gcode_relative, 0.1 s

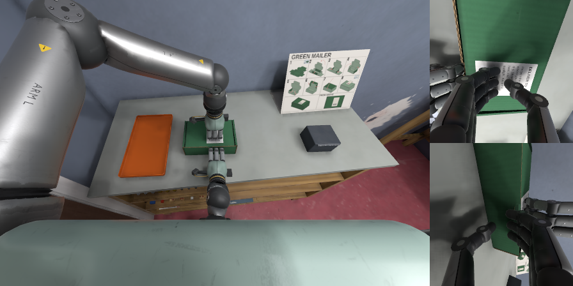R 448 -6 867, 92 2 -40, 40 0 92, 19, tips 0 -19 145, 23 17 146, 0 17 147, -23 17 146. L 538 2 912, 14 1 -99, 99 4 14, 9, tips 0 14 145, 23 -11 146, 0 -12 146, -23 -12 146. Base. Head 0 57. Camera 123 0 1464, 54 0 -84, 0 -100 0

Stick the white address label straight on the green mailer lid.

T1 G91 G1 X0.0 Y0.0 Z0.0 A0.0 B0.0 C0.0 S18.5
T2 G91 G1 X-5.3 Y-0.4 Z0.0 A-0.1 B0.3 C0.0 S13.1
